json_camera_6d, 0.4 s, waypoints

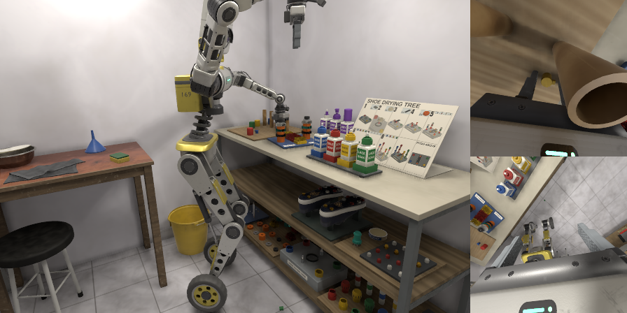R 224 -409 1091, 4 95 30, -14 30 -94, 110. L 293 -166 1937, 5 96 29, 59 21 -78, 42. Base. Camera 1231, -4 -95 -30
{"right": {"position": [0.224, -0.409, 1.091], "rotation": [0.989, 0.000, -0.146, -0.139, 0.298, -0.944], "gripper": 0.110}, "left": {"position": [0.293, -0.166, 1.937], "rotation": [0.804, -0.210, 0.556, 0.592, 0.208, -0.778], "gripper": 0.042}, "base": [0.000, 0.000, 0.000]}

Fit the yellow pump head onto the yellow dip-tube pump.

{"right": {"position": [0.224, -0.409, 1.091], "rotation": [0.989, 0.000, -0.146, -0.139, 0.298, -0.944], "gripper": 0.110}, "left": {"position": [0.293, -0.166, 1.937], "rotation": [0.804, -0.211, 0.556, 0.593, 0.208, -0.778], "gripper": 0.000}, "base": [0.000, 0.000, 0.000]}
